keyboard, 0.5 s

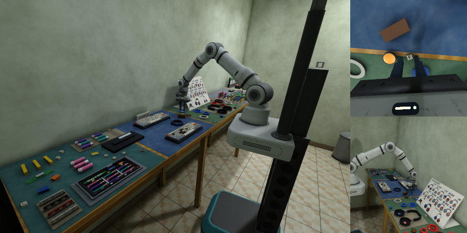R 78 472 1405, 0 100 -1, -89 0 46, 25. Base. Camera 523, 1 36 93, 100 -3 0

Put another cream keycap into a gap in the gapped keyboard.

> f6 q11
